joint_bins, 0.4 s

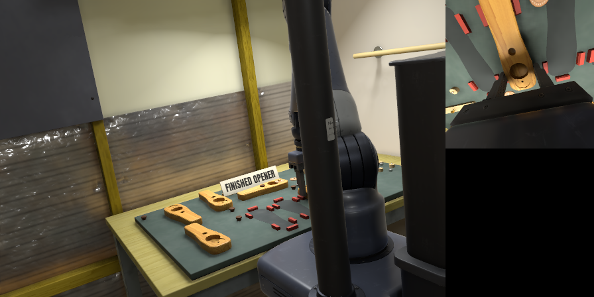R joints 29 33 106 0 41 -28, 387 -180 42, 0 -1 -100, 2 100 -1, 58. Torso joints 519. Base. Camera -515 540 437, 88 -44 -20, -47 -87 -15

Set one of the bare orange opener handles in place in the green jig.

128 131 128 128 125 128 111 128 128 128 128
